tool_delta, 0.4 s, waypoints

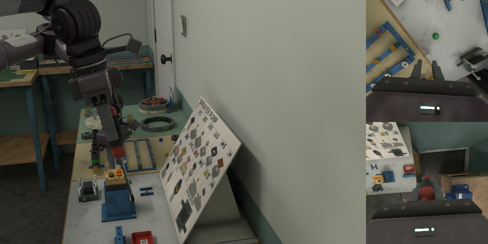R -144 280 760, 21 98 2, 18 -2 -98, 29. L -242 594 1303, 0 100 -1, -49 -1 -87, 26. Base. Camera 646, -1 33 94, 100 3 0

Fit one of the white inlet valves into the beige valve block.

R500500500500500500471 L503503536501499500500 B500500500
